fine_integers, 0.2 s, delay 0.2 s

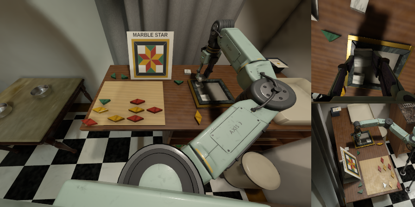R 802 -231 897, -1 0 -100, 30 -95 -1, 49. Base. Camera 231 7 1302, 61 6 -79, 10 -100 0
80221,-23055,89675,-30996,-4784,84,4861,0,0,0

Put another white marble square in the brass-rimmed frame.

80713,-32604,89497,-31328,-2883,32,3903,-1,-1,0
